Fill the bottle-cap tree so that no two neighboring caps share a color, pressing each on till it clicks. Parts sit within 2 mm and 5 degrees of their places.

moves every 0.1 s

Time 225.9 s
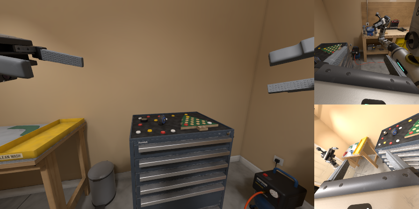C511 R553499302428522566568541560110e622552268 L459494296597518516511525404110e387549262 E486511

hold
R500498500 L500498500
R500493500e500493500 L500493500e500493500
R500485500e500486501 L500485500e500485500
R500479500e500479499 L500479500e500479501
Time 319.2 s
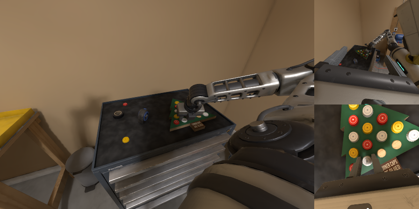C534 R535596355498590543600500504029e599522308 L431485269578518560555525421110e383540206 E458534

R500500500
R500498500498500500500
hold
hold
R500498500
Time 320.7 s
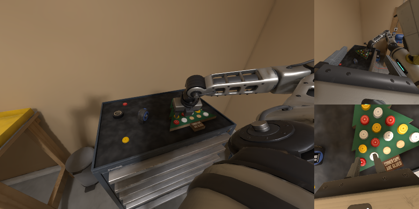C534 R526588351495592539599499514037e597525311 L431485269578518560555525421110e383540205 E458534

R448494480498482499500
R445497479498481499500
R445499479498482499500e457545536
R445500480498482499500e450539532
R446500479498481499500
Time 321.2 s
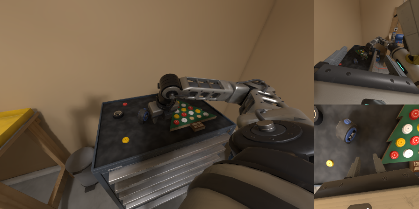C534 R498587340485593532589499546037e577547329 L431485269578518560555525421110e383540205 E458534

R446502479497481499500
R446503479497482499500
R446505479498482499500
R448507479498482500500
R458512483498486500500
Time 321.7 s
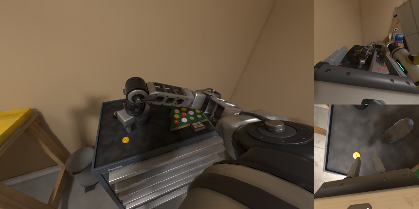C534 R470589329478595521568499573037e547559337 L431485269578518560555525421110e384540205 E458534

R471516488499490500500
R486515494
R495512498500498500500
R500507500
hold
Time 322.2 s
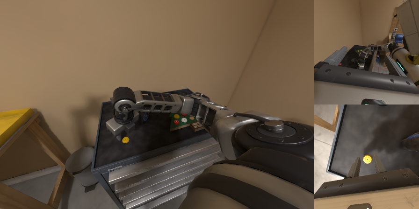C534 R462595325477595518561499579037e540563336 L431485269578518560555525421110e383540205 E458534

hold
hold
R500508500500500501511
R500515500
R500514500
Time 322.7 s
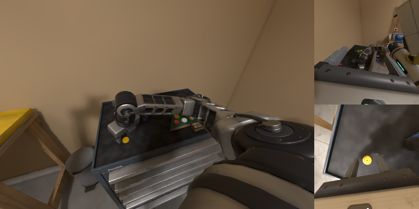C534 R462599325476595518561500579048e542564335 L431485269578518560555525421110e383540205 E458534

R500509500
hold
hold
hold
R500500500500500500460
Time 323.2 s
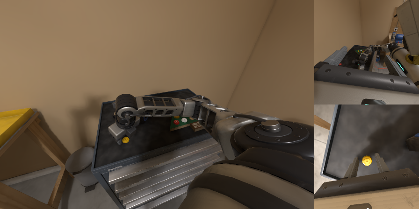C534 R462601325476595518561500579045e542565335 L431485269578518560555525421110e384540205 E458534

R500500500500500500460
R500500500500500500470
hold
R500495500
R501486500
R509478504500503500500
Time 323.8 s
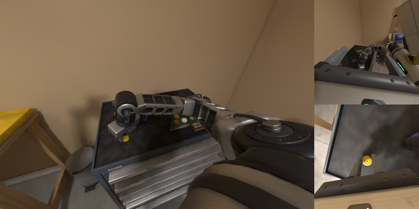C534 R462597325476595519561500579029e542564335 L431485269578518560555525421110e384540205 E458534

R522473509500508500500
R536476514500513500500
R547484518500516499500
R553491521499518499500
R555495521499518500500
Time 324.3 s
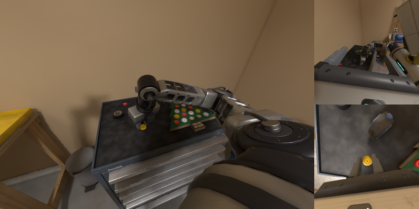C534 R484587335482595524580500560029e560556335 L431485269578518560555525420110e384540205 E458534

R554497521500518500500
R554498521500519499500
R554499521500519499500
R555499521500518500500
R555500521500518500500
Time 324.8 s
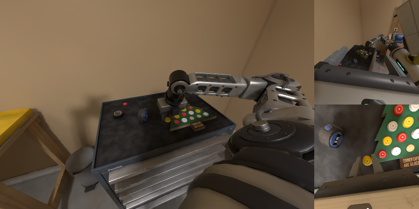C534 R514587346491595529595500530029e588538322 L431485269578518560555525420110e383540205 E458534

R555500521500519500500e532459464
R555502521500519500500e525464464
R555503521500519500500
R550507518500516499500
R539510515500513499500
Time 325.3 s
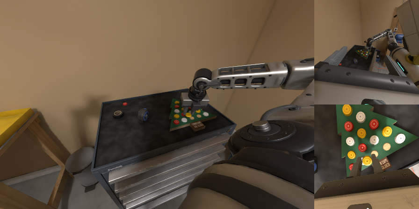C534 R541589356500595530600500498029e600519305 L431485269578518560555525421110e383540205 E458534

R526512510500509499500
R512512504
R503509501
hold
hold
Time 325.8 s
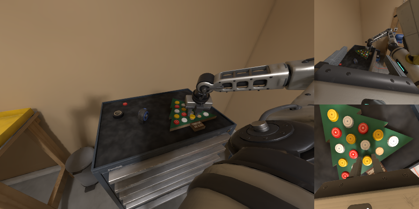C534 R546593358503595530600500492029e601518303 L431485269578518560555525421110e384540205 E458534

hold
R500503500
R499506501
R500508501
R500507500
R500504500
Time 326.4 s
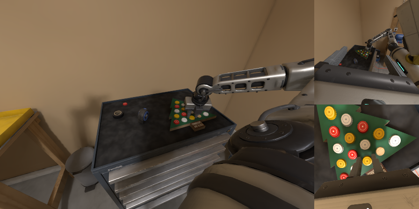C534 R546596359503595530600500492029e601518304 L431485269578518560555525421110e384540205 E458534

hold
hold
R500507499
R500511499
R500515499
R500517499
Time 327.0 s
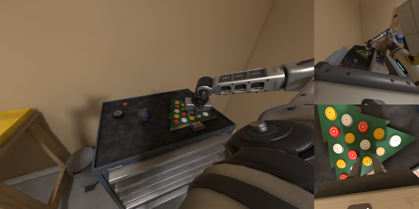C534 R546596359503595531600500492030e601519305 L431485269578518560555525421110e384540205 E458534

R500508499
R500500499
R500498499
hold
R500498500
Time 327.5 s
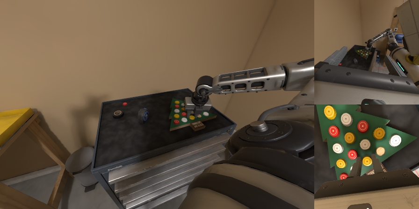C534 R546596358503595530600500492029e600518304 L431484269578518560555525421110e383540205 E458534

hold
R500499500500500500510
R500500500500500500508
hold
hold
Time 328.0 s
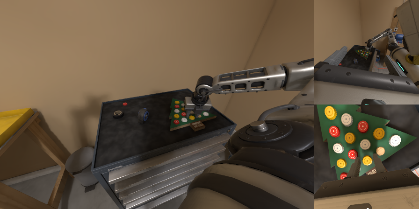C534 R546596358503595530600500492037e600518304 L431485269578518560555525421110e384540205 E458534

R500499500
R500495500
R500491500
R500492500
hold
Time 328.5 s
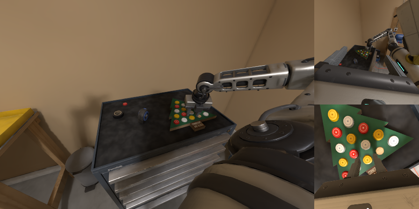C534 R546593358503595530600500492037e601518303 L431485269578518560555525421110e384540205 E458534

hold
hold
R500501500500500500463
hold
hold
hold
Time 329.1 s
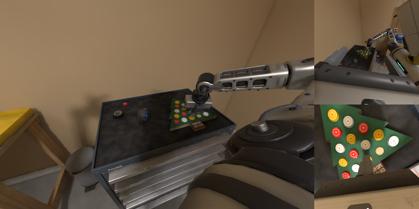C534 R546593358503595530600500492000e601518303 L431485269578518560555525421110e384540205 E458534

R500502500
R500505501
R500509502
R500512501
R500515500
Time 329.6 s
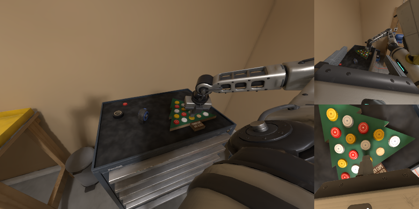C534 R546595359503595530600500492000e601518305 L431485269578518560555525421110e384540205 E458534

R500519500
R500521500
hold
hold
R500506501
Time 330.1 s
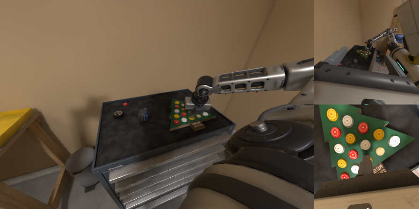C534 R546595360503595532600500492000e601518305 L431485269578517560555525421110e384540206 E458534

R500494501
R500491501
hold
hold
hold
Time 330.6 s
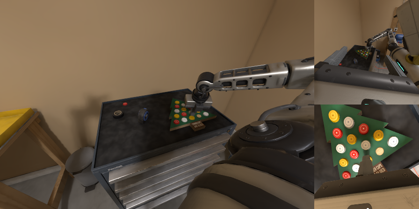C534 R546592359503595530600500492000e601518303 L431484269578518560555525421110e384539205 E458534

hold
hold
R496493501501499500540
R489487504501498501540
R476487509501496501536
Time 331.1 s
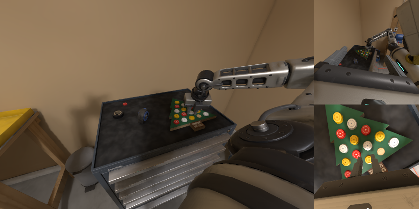C534 R544590360502595531600500494039e600518304 L431484269578518560555525421110e383540205 E458534

R464491514501493500500
R455495518502491500500
R451497520502490501500
R450498520502490501500
R449498519502490500500
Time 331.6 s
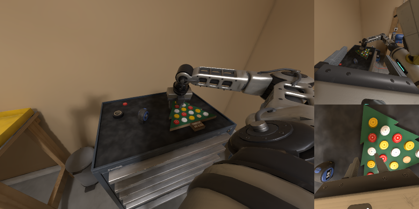C534 R521587369496594533600501510046e589537321 L431485269578518560555525421110e383540205 E458534

R449499519503490500500e458536529
R449499519503490501500e456525525
R449499520503490501500e455521521
R449500519502490501500
R449501519502490501500
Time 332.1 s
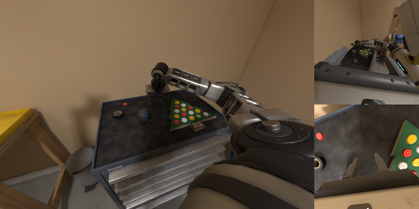C534 R493586379489593535596501528046e565552334 L431485269578518560555525421110e383540205 E458534

R450501519503490501500
R450501519503490501500
R450501519503490501500
R449502520503490501500
R449503520503490501500
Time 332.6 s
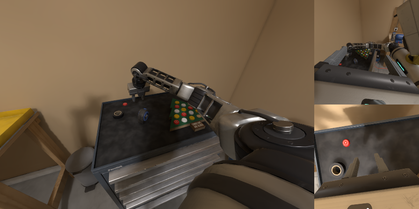C534 R466587389481591536589501545046e539555338 L431485269578518560555525421110e383540205 E458534

R450505520502490501500
R452507519502490501500
R461511515502492502500
R473515511502495502500
R487515507
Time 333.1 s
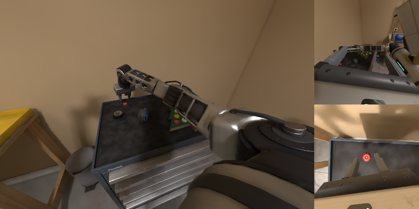C534 R444592397475590535581500558046e516552335 L431485269578518560555525421110e384540205 E458534

R496512503501499500500
R500507501
hold
hold
hold
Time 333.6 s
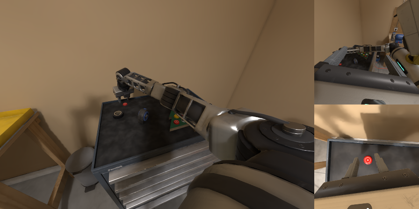C534 R443595398474590535581500559046e514552335 L431485269578518560555525421110e384540205 E458534

R500508501
R500516501
R500515500
R500508500
R500504500
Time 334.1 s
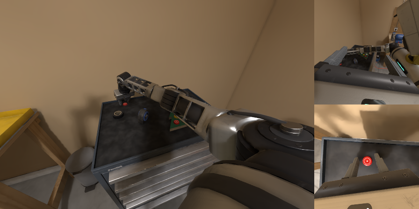C534 R443600398474590535581500559046e514554334 L431485269578518560555525421110e383540205 E458534

hold
hold
hold
R500499500500500501460
R500499500500500501460
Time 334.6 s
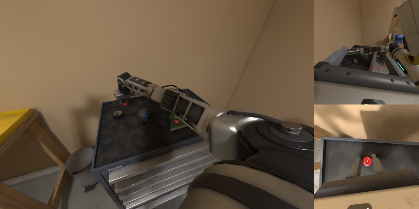C534 R443600398474590536581500559029e514555334 L431485269578518560555525421110e384540205 E458534

R501500500500500500469
hold
R500495500
R501487500
R508479498500502500500
R522476493500505500500
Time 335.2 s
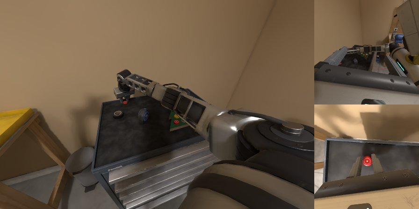C534 R444595397474590536581500558029e516553335 L431485269578518560555525421110e384540205 E458534

R536478489500507500500
R546485486499509500500
R550491485499511500500
R552495484499511500500
R553497483499511499500
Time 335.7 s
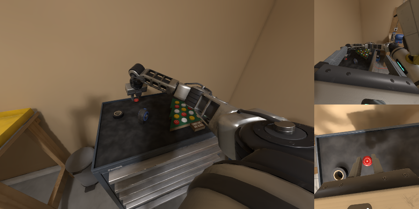C534 R467588390480589540590500544029e542555338 L431485269578518560555525420110e384540205 E458534

R553498483499511499500
R553499484500511500500
R553499484500511500500
R553499483499511500500
R553500483499511500500
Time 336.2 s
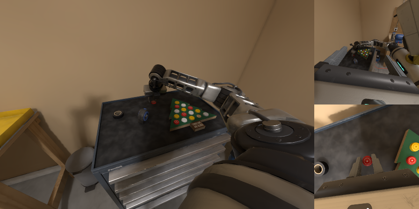C534 R495586382488589543597500525029e568552333 L431485269578518560555525420110e383540205 E458534

R553501484499511500500
R552500484499511500500
R552501483499511499500
R552501483500511499500
R552501483500511500500
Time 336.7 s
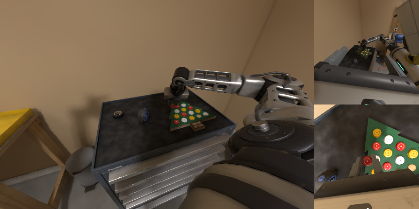C534 R523587373498590544600500505029e591535320 L431485269578518560555525420110e384540205 E458534

R552502483499510500500
R553503484499510500500e521460462
R553504484500511500500
R547506486500510500500
R537509488500508500500
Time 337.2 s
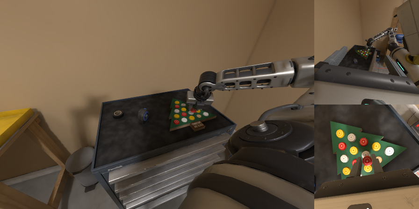C534 R551588365506590544599501486029e602514300 L431485269578518560555525420110e383540205 E458534

R524511492499505500500
R511511497
R504509499500501499500
hold
hold
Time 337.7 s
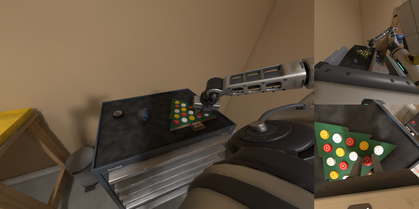C534 R557593362508590543598500481029e602512297 L431485269578518560555525420110e383540205 E458534

hold
R500503501
R500506501
R501507500
R501507500
